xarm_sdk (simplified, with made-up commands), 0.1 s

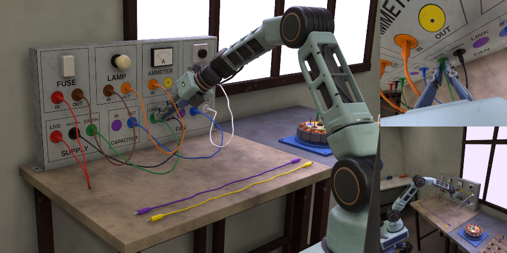R 774 -58 111, 71 27 -65, 1 -93 -37, 11. Base. Camera -421 831 504, 74 -62 -28, -64 -77 2
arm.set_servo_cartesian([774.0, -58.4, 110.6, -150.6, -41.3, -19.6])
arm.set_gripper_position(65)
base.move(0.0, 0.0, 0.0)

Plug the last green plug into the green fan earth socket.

arm.set_servo_cartesian([782.9, -57.5, 111.6, -150.3, -41.8, -20.0])
arm.set_gripper_position(0)
